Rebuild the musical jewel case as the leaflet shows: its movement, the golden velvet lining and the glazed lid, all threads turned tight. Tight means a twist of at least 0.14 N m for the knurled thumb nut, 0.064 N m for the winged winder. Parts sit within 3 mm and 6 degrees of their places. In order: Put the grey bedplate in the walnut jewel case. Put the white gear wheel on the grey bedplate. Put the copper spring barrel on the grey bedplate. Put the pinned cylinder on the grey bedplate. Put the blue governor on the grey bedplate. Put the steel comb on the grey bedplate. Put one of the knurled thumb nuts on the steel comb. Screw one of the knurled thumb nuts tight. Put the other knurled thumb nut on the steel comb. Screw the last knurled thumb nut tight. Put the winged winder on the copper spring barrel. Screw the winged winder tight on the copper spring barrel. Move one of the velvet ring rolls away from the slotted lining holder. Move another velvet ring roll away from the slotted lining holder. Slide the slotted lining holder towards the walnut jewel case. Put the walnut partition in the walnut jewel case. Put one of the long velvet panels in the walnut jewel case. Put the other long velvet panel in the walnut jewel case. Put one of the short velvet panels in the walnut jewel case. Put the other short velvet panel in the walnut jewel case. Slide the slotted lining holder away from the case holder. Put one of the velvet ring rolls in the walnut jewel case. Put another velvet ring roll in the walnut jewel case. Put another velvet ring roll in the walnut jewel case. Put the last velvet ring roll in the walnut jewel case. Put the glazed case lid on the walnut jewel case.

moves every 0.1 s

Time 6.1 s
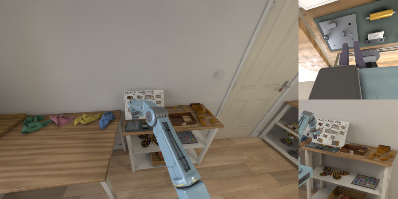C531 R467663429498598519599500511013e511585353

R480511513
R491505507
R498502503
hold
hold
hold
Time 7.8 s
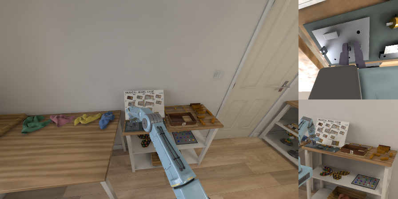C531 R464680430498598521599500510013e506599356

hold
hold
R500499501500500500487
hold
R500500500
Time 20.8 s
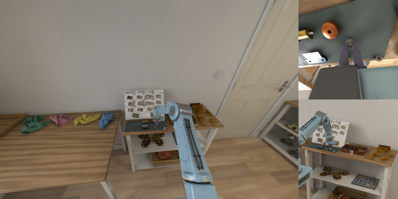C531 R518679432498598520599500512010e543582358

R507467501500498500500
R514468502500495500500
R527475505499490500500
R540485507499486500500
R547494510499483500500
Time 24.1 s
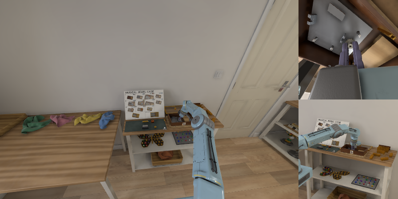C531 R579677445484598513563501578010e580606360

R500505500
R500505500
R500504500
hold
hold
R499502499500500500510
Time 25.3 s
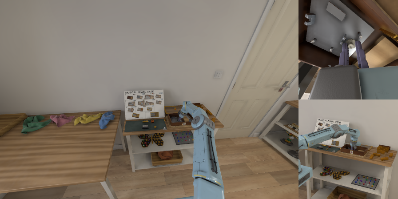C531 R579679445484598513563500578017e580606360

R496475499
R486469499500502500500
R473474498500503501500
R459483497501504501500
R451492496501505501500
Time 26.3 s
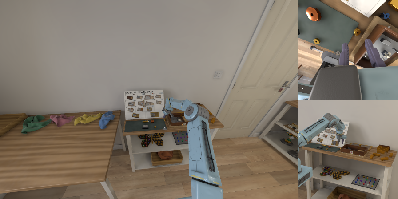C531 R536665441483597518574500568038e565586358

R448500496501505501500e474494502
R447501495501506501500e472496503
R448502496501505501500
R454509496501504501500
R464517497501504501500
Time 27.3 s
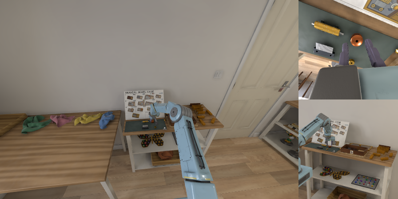C531 R506675438484596522580500559038e546589361

hold
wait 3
R500505502
R500511503501501500500
R500513502
R501509501500500500500
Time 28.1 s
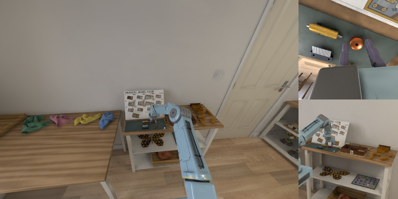C531 R506679439484596523581500559038e545591362

R502505501
R502503502
hold
hold
hold
R501500500500500500483
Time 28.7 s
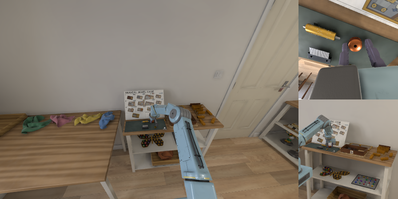C531 R507680439484596522581500559038e545593363

hold
R500500500
hold
hold
hold
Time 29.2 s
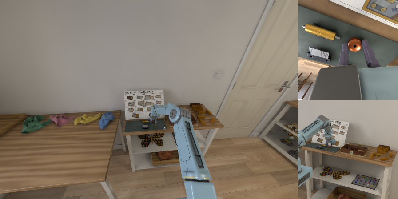C531 R507680439484596522581500559030e545593362

hold
hold
R500486500
R501473500
R507464501500501500500
R514465503500503500500
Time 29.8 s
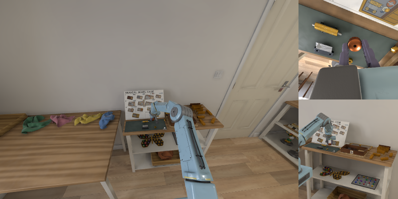C531 R508671440484596522581500559030e546587361

R529473506500506500500
R542484508499509500500
R550494510499511500500
R552499510500512500500
R553500510500512500500e525506500
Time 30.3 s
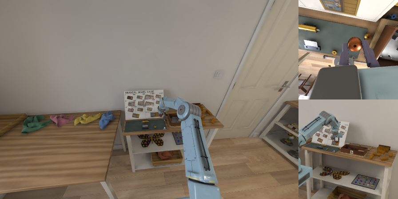C531 R530663444488596524590500544030e556583358

R554501510500511500500
R554501511500511500500
R551500511500511500500
R552501510500512499500
R552502510501512499500
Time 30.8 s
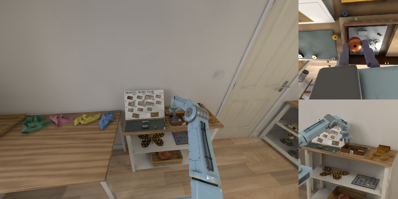C531 R558663450493596526597500524030e567589359

R547507509501510500500
R539514508501508500500
R525519505500505500500
R511519503500502500500
R503512501
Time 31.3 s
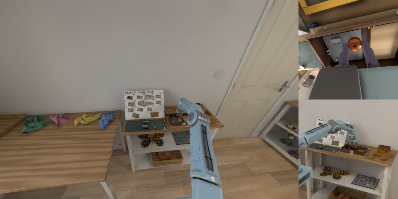C531 R576671453497596527599500512030e572600361

R500504500
hold
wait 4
R500500500
hold
R500502500
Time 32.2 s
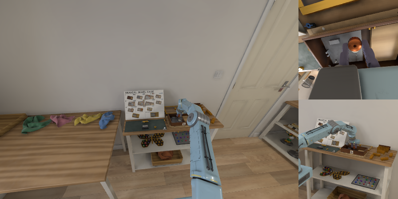C531 R576672453497596527599500512030e572600361

R500503500
R500504500
R500504499
R500505499
R500504500
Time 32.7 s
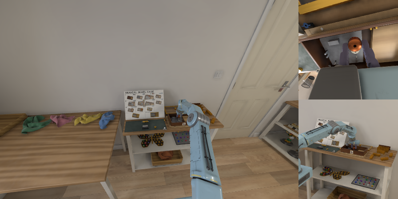C531 R576674453497596527599500512030e572601361

R500504501
R499505501
R500505501
R500505501
R500504501
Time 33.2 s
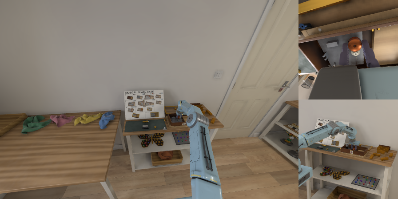C531 R576676453497596527599500511030e572603362

R500505500
R500505500
R500505500
R500503500
hold
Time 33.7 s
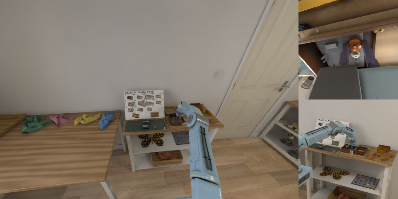C531 R576679453497596528599500511030e572604362

hold
R499501500500500500510
R498501500500501500505
hold
R499500500500500500500
R500500500
hold
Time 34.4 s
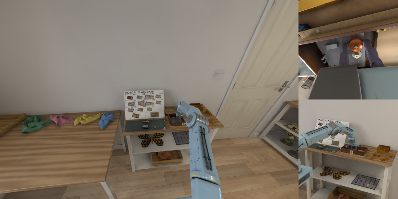C531 R575679453497596527599500511036e572604362

hold
hold
R500487500
R499474500500499500500
R492466498499496499500
R482471496499491497490
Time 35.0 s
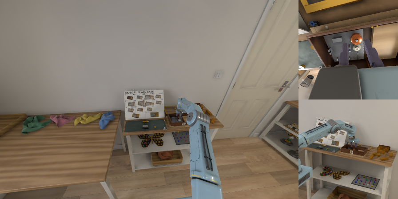C531 R574670453497596527599499513036e571599361

R465481493498483495500e488479497
R453493490498476493500
R444502489497471492500
R438504488497468492500
R438506487497467492500
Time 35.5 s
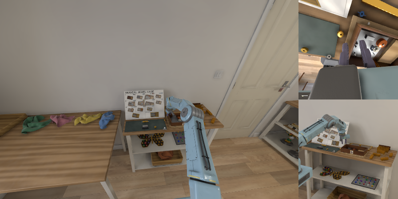C531 R548666448498598522582489556026e561589360

R438507487497467493500
R438507488497468494500
R437507488497467494500
R437506487496467494500
R439506488497468494500e467513505
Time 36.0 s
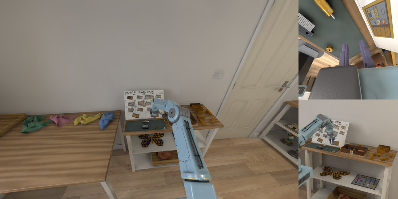C531 R511670440499599514527487595026e543590362

R443507489497470496500
R450508491497473497500
R466510494498481498500
R480511496499489499500
R493507499
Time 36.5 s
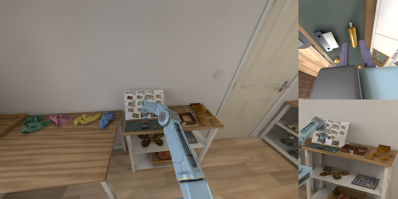C531 R492675436499599510490490599026e530598363

R497502500500499500500
R500500500
hold
hold
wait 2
R501507502
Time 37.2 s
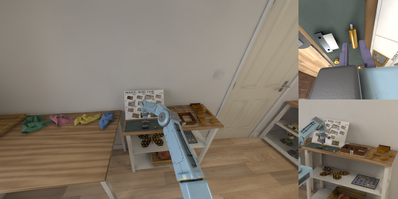C531 R491675436499599510490490599026e529598363

R502515503
R501517503
R500513502501500500500
R500508502
R500503503
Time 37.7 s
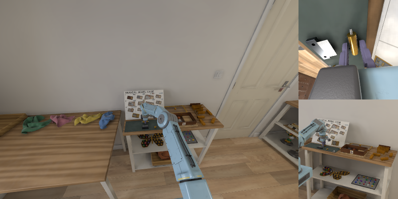C531 R492681437499599511489489599026e529603364

hold
hold
hold
R500500500500500500484
hold
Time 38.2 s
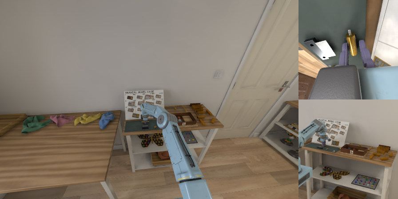C531 R492681438499599511489489599021e528604364

hold
hold
hold
hold
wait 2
R506492501
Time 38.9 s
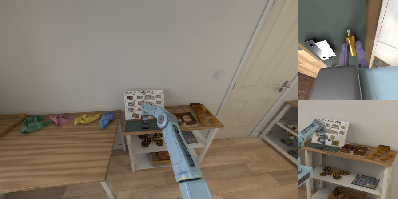C531 R492681438499599511489489599017e528604364

R515485501
R530482502
R542484503
R550486504
R552487503
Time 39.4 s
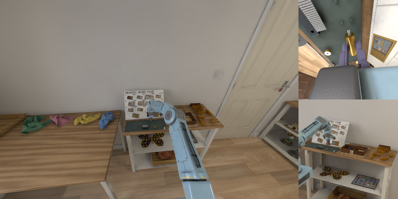C531 R509674439499599511489489599017e540595363

R553487503
R553487504
R552487504e532494496
R551488503e531496496
R552487504e528497495
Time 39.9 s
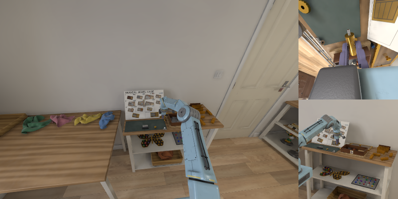C531 R537667441499599511489489599017e558590361

R552487504e525498495
R551491503e524502497
R549496503500500499500e522506497
R539509503
R526522502
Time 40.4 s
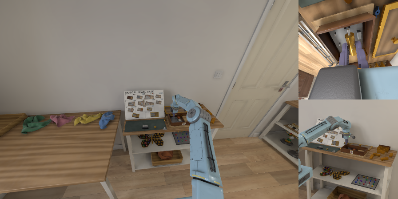C531 R562663443499599511489489599017e570592359

R513527501
R505523500
R500513500
hold
hold
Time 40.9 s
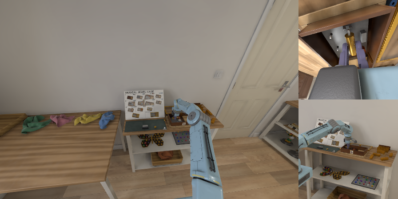C531 R567673444499599511489489599017e572598360

R500500500
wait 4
R499500500
R499502500500500501500
R499504500
R500506500
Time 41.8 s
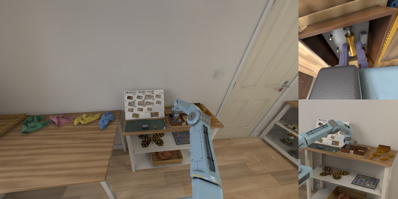C531 R566675444498599511489489599017e572599361

R500505500
R500505500
R500505500
R500506500
R500506500
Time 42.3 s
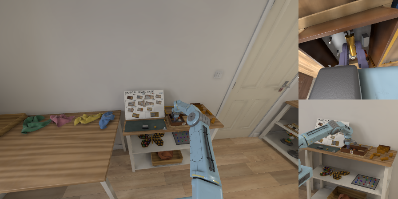C531 R566678444498599511489489599017e572600361

R500504500
hold
hold
R500502499500500500510
R500502498500500500506
hold
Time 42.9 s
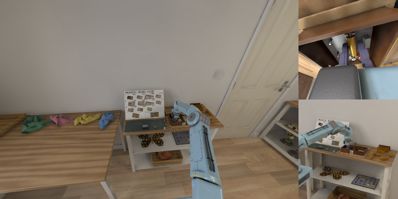C531 R566679443498599511489489599023e573601361

hold
hold
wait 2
R500487500500501500500
R498474501500503500500
R491469504501509501500
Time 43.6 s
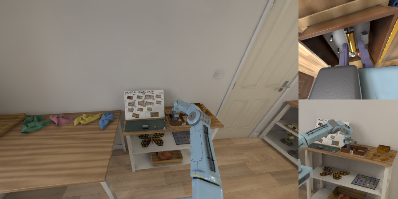C531 R566673443499599511491489599023e572597360

R482475508502516502507
R474483511504525504500
R468491514505531505500
R465495516505535507500
R464496517505536508500
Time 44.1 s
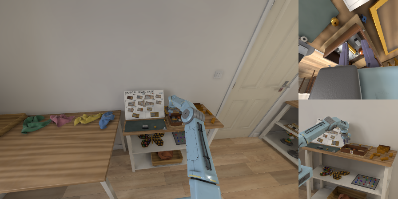C531 R552665450498598519539484591030e562594361

R465495516505536508500
R463495518505536509500
R463496518505536510500
R466496517505535511500
R468495516505533511500
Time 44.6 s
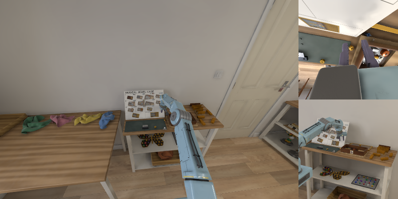C531 R533662459497596529589489545030e546599364

R470496515505530510500
R477497511503522508500
R485498507502515506500
R494499504
hold
